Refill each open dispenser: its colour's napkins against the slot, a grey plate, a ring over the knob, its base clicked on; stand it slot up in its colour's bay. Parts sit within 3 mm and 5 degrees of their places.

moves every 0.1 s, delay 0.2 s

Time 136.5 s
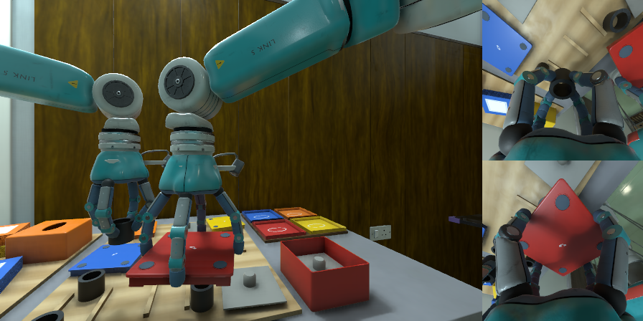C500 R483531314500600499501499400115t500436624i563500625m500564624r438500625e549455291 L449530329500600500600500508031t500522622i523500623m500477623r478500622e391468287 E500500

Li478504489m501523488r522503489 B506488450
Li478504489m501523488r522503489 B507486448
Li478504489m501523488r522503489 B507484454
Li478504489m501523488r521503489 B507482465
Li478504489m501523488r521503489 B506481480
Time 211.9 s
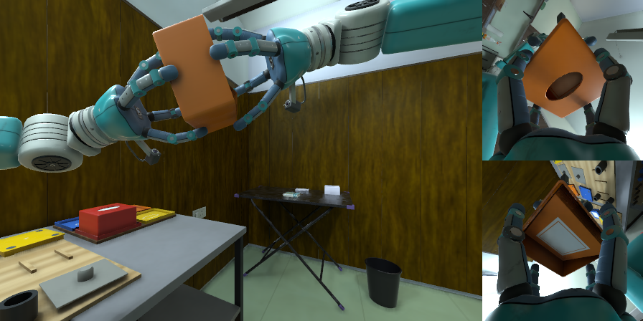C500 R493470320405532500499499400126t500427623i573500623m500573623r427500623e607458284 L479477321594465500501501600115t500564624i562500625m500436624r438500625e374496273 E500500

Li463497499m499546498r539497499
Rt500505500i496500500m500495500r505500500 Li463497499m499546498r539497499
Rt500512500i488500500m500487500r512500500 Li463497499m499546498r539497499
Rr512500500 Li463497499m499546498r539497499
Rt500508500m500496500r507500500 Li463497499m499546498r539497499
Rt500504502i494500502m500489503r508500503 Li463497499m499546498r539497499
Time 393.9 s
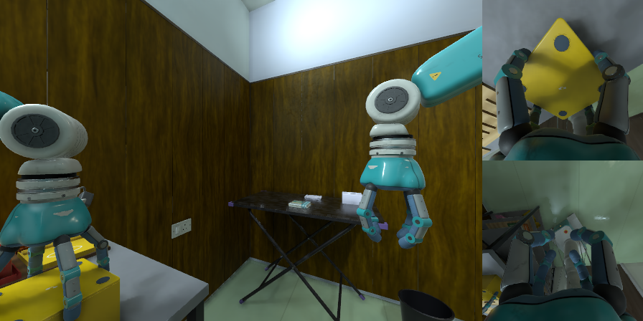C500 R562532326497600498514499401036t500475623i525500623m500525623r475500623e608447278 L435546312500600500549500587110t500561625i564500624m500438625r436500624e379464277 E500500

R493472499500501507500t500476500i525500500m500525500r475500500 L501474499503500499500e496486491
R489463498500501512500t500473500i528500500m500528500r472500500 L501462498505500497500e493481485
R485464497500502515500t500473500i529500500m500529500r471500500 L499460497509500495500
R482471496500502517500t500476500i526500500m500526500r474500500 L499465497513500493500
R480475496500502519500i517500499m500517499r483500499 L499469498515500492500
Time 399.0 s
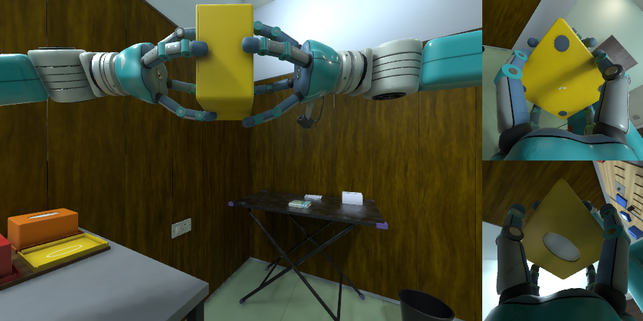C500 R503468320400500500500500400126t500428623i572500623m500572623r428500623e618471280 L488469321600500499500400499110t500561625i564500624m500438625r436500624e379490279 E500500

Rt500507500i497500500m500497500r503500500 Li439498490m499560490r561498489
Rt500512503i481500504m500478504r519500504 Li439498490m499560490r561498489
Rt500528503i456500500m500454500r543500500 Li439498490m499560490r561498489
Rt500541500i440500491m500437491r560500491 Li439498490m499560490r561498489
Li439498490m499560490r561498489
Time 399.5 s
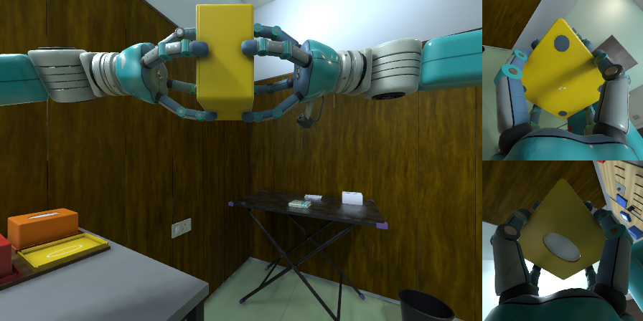C500 R503468320400500500500500400116t500436624i563500624m500565623r437500624e618471280 L488469321600500499500400499110t500561625i564500624m500438625r436500624e379490279 E500500

Rr558500490 Li439498490m499560490r561498489
Li439498490m499560490r561498489
Li439498490m499560490r561498489
Lt500472501i452499497m499546497r548499497
Lt500491501i484499502m500516502r517499502
Lt500501500i501500500m500499500r499500500
Lt500502500i502500500m500498500r498500500
Lt500503501i503500501m500497501r497500501
Lt500503500i503500501m500498501r497500501
L500499499t500507499i504500500m500496500r496500500
Lt500506498i503500499m500495499r496500499
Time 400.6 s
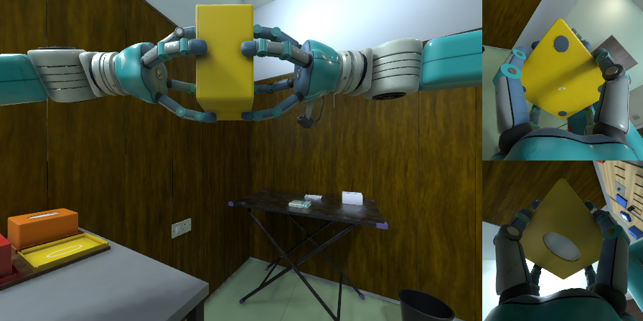C500 R503468320400500500500500400114t500436625i562500625m500564624r439500625e618471280 L488469321600500499500400499119t500565625i568500624m500433625r432500624e379490279 E500500

Lt500505498i503500499
hold
hold
L497499499t500501500
L494499499r499500500
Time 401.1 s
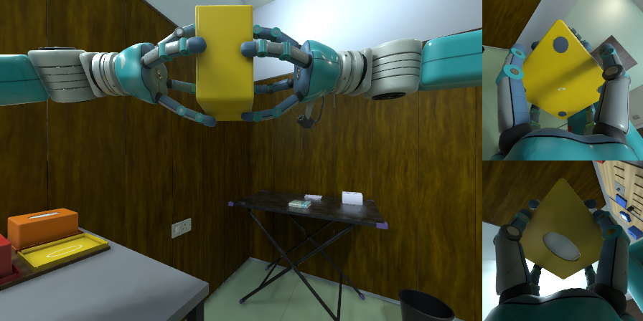C500 R503468320400501500500500400114t500436625i562500625m500564624r439500625e618471280 L488469321600500499500400499126t500572623i572500623m500427624r428500623e379490279 E500500

L488498499m500500499
L484498498
L486498499
L492499499
L497499499
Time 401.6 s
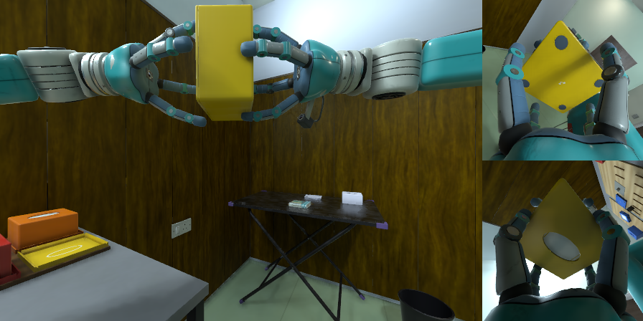C500 R503468320400501500500500400114t500436625i562500625m500564624r439500625e618471280 L482469321600500499500400499126t500573623i573500623m500428623r427500623e376491276 E500500

hold
hold
hold
B500500503
B499500509
B498500517
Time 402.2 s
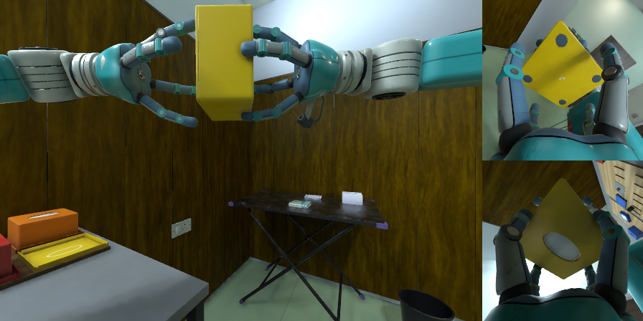C500 R503468320400501500500500400114t500436625i562500625m500564624r439500625e618471280 L481469321600500499500400499126t500573623i573500623m500427623r427500623e376491276 E500500

B498500524
L499498498 B498501530
B497502535
R499499500 B496503540
B496505546
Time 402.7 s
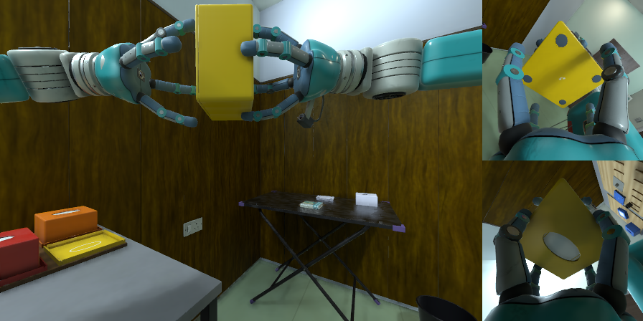C500 R503468320400501500500500400114t500436625i562500625m500564624r439500625e618471281 L481469321600500499500400499126t500573623i573500623m500427623r427500623e376491276 E500500

L499498498 B496506552
Rm501438489r557500490 B495508558
R499498500 B494510565
B494512572
L499499499 B494514577
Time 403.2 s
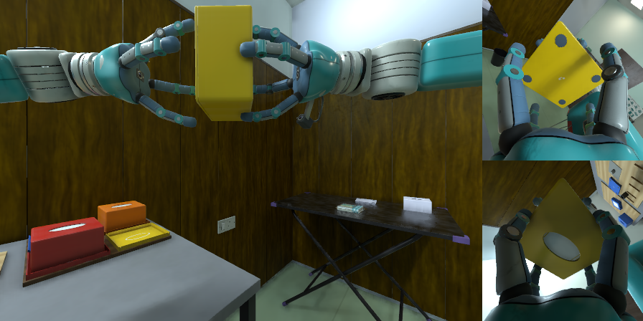C500 R503468320400501500500500400114t500436625i562500625m500564624r439500625e618471281 L480469321600500499500400499126t500573623i573500623m500427623r427500623e375491276 E500500

B494516582
R500499500 B494518584
B493521585
R499499500 B493524585
B492526591
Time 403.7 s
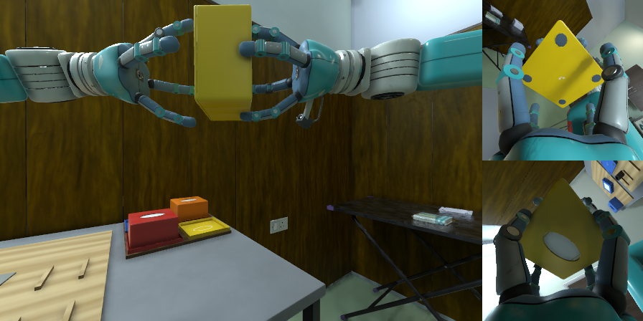C500 R503468320400501500500500400114t500436625i562500625m500564624r439500625e617471281 L480469320600500499500400499126t500573623i573500623m500427623r427500623e375491276 E500500

L498499500 B492529591
B492532591
B492535591
Rm501437489 B492538584
B491541583
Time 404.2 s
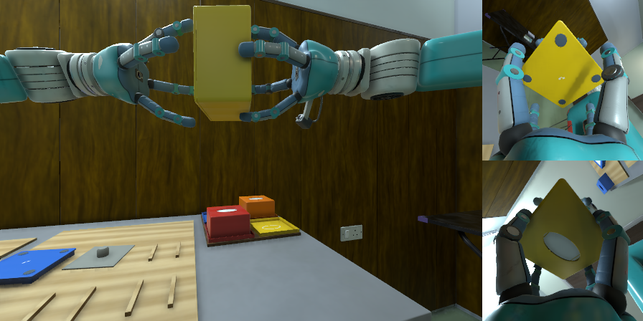C500 R503468320400501500500500400114t500436625i562500625m500564624r439500625e617471281 L480469321600500499500400499126t500573623i573500623m500427623r427500623e375491276 E500500

R500498499 B491545581
B491548578
B491551577
B491554574
B492556579
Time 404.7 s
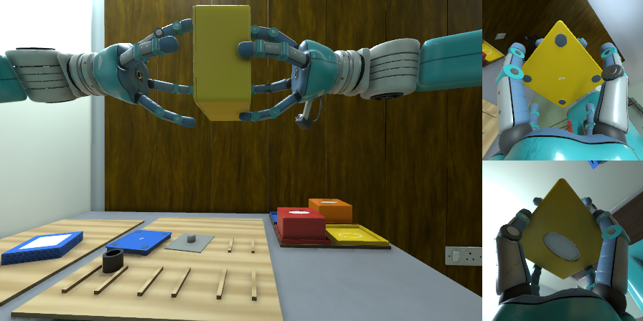C500 R502468320400501500500500400114t500436625i562500625m500564624r439500625e617471281 L480469321600500499500400499126t500573623i573500623m500427623r427500623e375491276 E500500

Rm501437489 B494557588
R498498499m501437489 L498499500 B496559589
Rm501437489 B500561583
Rm501437489 B503564571
Rm501437489 B506567540
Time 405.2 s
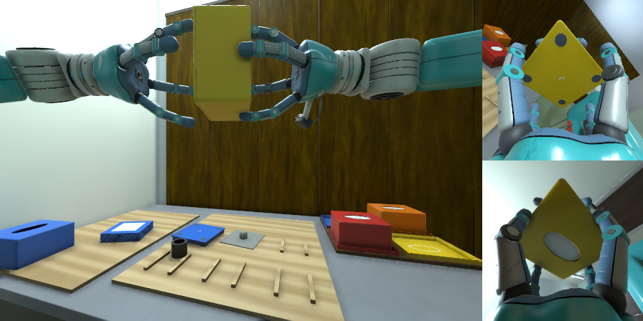C500 R502468320400501500500500400114t500436625i562500625m500564624r439500625e617471281 L480469321600500499500400499126t500573623i573500623m500427623r427500623e375491276 E500500

R503499502m501437489 L503499501 B505569517
Rm501437489 B504570511
Rm501437489 B502571514
Rm501437489 B501571519
R501498498m501437489 B501572523
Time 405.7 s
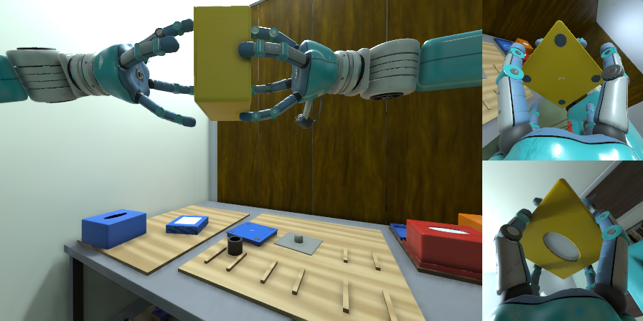C500 R503468320400501500500500400114t500436625i562500625m500564624r439500625e617471281 L480469321600500499500400500126t500573623i573500623m500427623r427500623e375491275 E500500

Rm501437489r556500491 B502572525
Rm501437489
Rm502437489
Rm502437489 L505498497
Rm502437489
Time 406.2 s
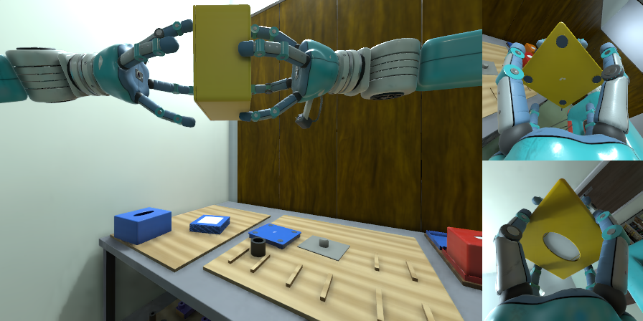C500 R502468320400501500500500400114t500436625i562500625m500564624r439500625e618471281 L480469321600499499499400500126t500573623i573500623m500427623r427500623e376491275 E500500

Rm502437489 L499498498
Rm502437489
Rm502437489
Rm502437489
Rm502437489
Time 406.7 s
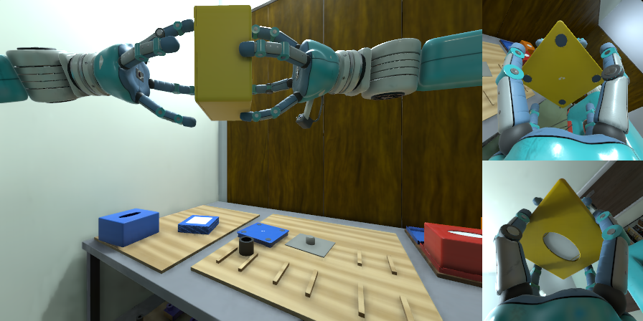C500 R503468320400501500500500400114t500436625i562500625m500564624r439500625e618471281 L480469321600500499500400499126t500573623i573500623m500427623r427500623e375491276 E500500

Rm502437489
R501498497m502437489 L501498497 B500499513
R495500498500498498500m502437489 L492499499500498500500
R493502503500496496500m502437489 L487501502499497500500
R512501498501496492500m502437489 L497497494
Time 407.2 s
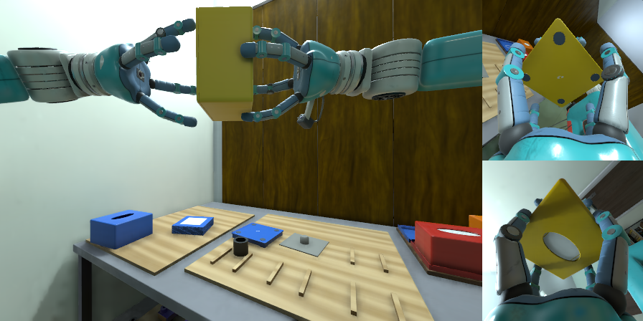C500 R503468320400500501499500400114t500436625i562500625m500564624r439500625e617472282 L480469320600500499500400499126t500573623i573500623m500427623r427500623e375491277 E500500

R532504497501497488500m502437489 L508497497501501500500
R539507500501497485500m502437489 L508499502500502500500
R537508500501496483500m502437489 L505499502
R535507498501495482500m502437489
R534507498502494482500i442500490m502437489
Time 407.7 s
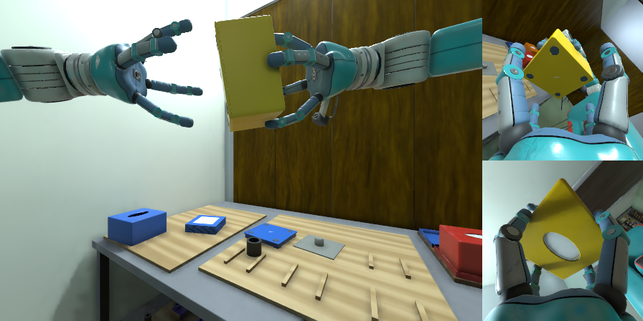C500 R512472320402519494506501400114t500436625i562500625m500564624r439500625e620462276 L480469321600500500500400500126t500573623i573500623m500427623r427500623e375491275 E500500

R533508499502494482500m502437489 L500499499
R532508499503494483500m502437489
R532507499503494483500m502437489
R532507498504494483500m502437489e499488494
R531508498504495483500m502436489e499488494
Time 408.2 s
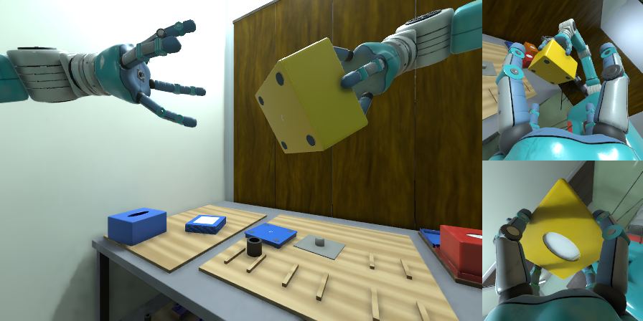C500 R533478319417554485518500402114t500436625i562500625m500564624r439500625e622453270 L481469321600500499500400500126t500573623i573500623m500427623r427500623e375491276 E500500

R532508499504494483500m502436489e499491495
R532508499505494483500m502436489
R531508498505494483500m502436488
R531508498505494483500m502436488
R531509498506494483500m502436488
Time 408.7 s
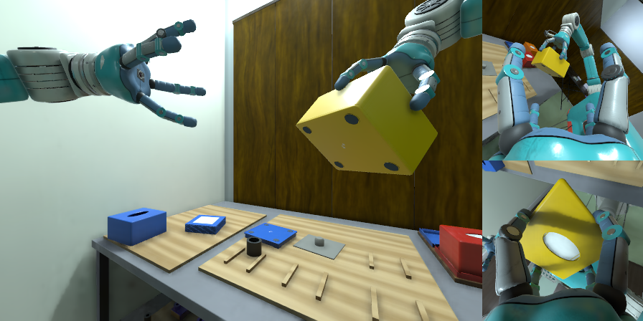C500 R552484319441579483529500404114t500436625i562500625m500564624r439500625e622448267 L481469321600500499500400500126t500573623i573500623m500427623r427500623e375491276 E500500

R531509498506494483500m502436488
R531508498506494484500m502436488
R532508499507494484500m502436488
R532509498508494484500m502436488e505495490
R531509498508494484500t500541498m502436488
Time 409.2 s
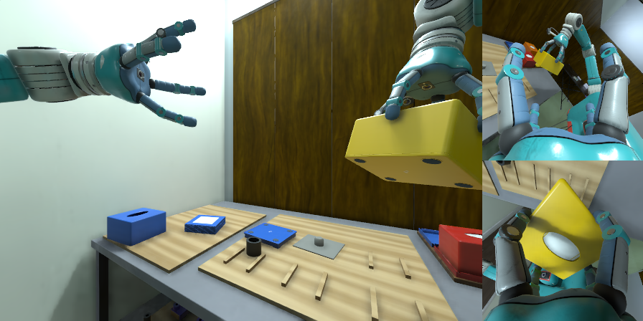C500 R568490319468594486539500408114t500436625i562500625m500564624r438500625e623446264 L481469321600500499500400500126t500573623i573500623m500427623r427500623e375491276 E500500

R531508498508494484500m502436488
R532509498509494484500m502436488
R532509498509494485500m502436488
R532509497508494487500m502436488 L499498498
R533510497507494490500m502436488
